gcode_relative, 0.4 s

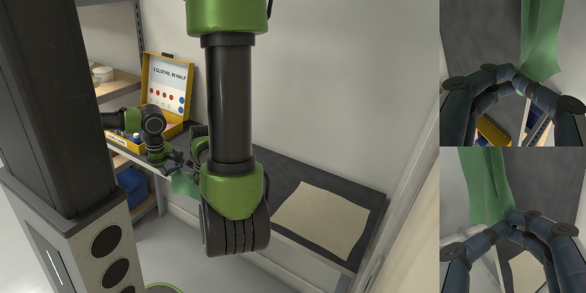R 311 -69 93, 63 0 -78, 78 0 63, 0, tips 0 -10 143, 12 2 144, -12 0 145. L 307 123 88, 63 0 -78, -78 0 -63, 0, tips 0 8 143, 12 -6 144, -12 -4 145. Base. Camera -290 -486 718, 68 49 -54, 59 -81 2

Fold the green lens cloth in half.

T1 G91 G1 X9.1 Y0.5 Z-17.3 A0.1 B1.6 C0.1 S0.0
T2 G91 G1 X10.7 Y0.3 Z-16.5 A-0.2 B2.0 C0.0 S0.0
